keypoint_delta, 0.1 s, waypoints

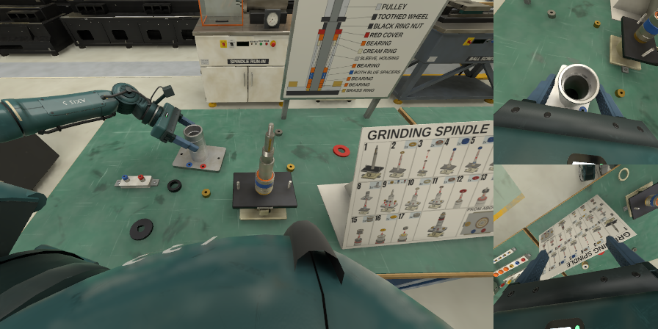R 388 112 188, 0 100 0, -97 0 26, 110. L -160 408 449, 74 67 2, 2 0 -100, 75. Base. Head 15 50. Camera 503, 0 77 64, 100 0 0

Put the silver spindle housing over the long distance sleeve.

L500500500499500526501500474 B500500500 E498499
